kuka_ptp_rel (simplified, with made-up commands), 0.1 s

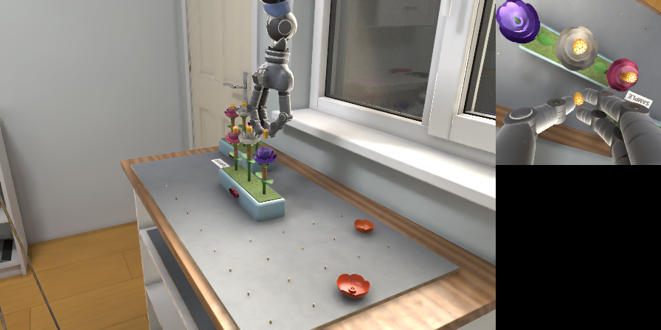R joints 108 22 -122 94 -60 20 54, 795 -60 193, -8 8 -99, -31 94 10, 4, tips 0 -16 176, 15 14 178, -15 8 176. Torso joints 795. Base. Camera 262 -943 469, 44 83 -35, 88 -47 0

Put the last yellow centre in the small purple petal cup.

PTP_REL {A1 2.01, A2 1.08, A3 -0.87, A4 1.77, A5 -0.08, A6 1.19, A7 -3.39}
GRIP(0.0)
